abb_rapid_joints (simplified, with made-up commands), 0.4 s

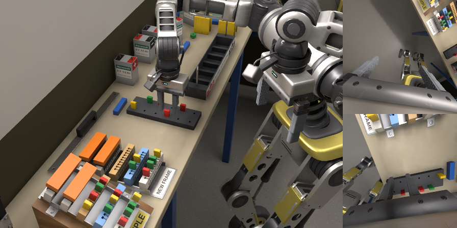R joints 96 39 -96 112 -87 86 23, 396 -124 967, 0 -1 -100, 77 -64 0, 32. L joints -4 128 39 112 -42 100 -138, 298 272 1221, 0 0 -100, 0 -100 0, 110. Torso joints 418. Base. Camera 688 782 1735, -24 -73 -64, -95 32 0
T_ROB_R: MoveAbsJ [95.7,38.7,-95.9,112.4,-87.0,86.4,23.2], v10, fine, tool0;
T_ROB_R: g_MoveTo 31.9;
T_ROB_L: MoveAbsJ [-4.4,128.0,39.4,111.8,-41.8,100.4,-138.2], v10, fine, tool0;
T_ROB_L: g_MoveTo 110.0;
Set_torso [417.6];
Set_base [0.0,0.0,0.0];

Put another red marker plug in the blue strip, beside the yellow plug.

T_ROB_R: MoveAbsJ [94.0,57.3,-97.6,131.2,-91.0,85.6,23.6], v300, fine, tool0;
T_ROB_L: MoveAbsJ [-4.4,128.0,39.5,111.7,-41.8,100.4,-138.2], v10, fine, tool0;
